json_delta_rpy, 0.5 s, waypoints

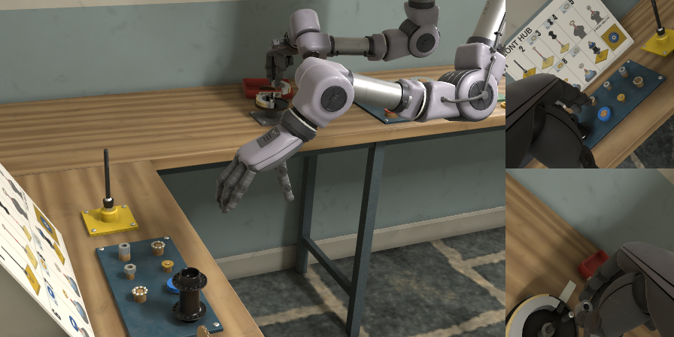R 342 -413 887, 2 -7 -100, 24 -97 7, 8, tips 14 34 124, 21 58 126, 5 55 125, -12 43 56, -28 40 51. L 592 425 960, 0 0 -100, -100 0 0, 96, tips 15 12 123, 26 -105 124, 5 -106 125, -16 -106 122, -40 -102 103. Base. Camera 860 1470 1524, -22 -88 -43, -97 22 5

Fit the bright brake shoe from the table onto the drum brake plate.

{"right": {"position": {"x": 1.8, "y": -0.8, "z": -12.4}, "rotation": {"roll": 1.5, "pitch": 0.5, "yaw": -2.4}, "grip": 0.00, "thumb": {"thumb_x": 4.3, "thumb_y": 28.9, "thumb_z": -12.1}, "index": {"index_x": -1.0, "index_y": -16.1, "index_z": -6.7}, "middle": {"middle_x": 0.0, "middle_y": -11.3, "middle_z": -6.1}, "ring": {"ring_x": 0.1, "ring_y": 0.0, "ring_z": -0.1}, "little": {"little_x": 0.4, "little_y": -0.6, "little_z": 0.2}}, "left": {"position": {"x": 0.1, "y": -0.3, "z": 0.0}}, "base": {"forward": -0.1, "left": 0.0, "turn_left": 0.0}}
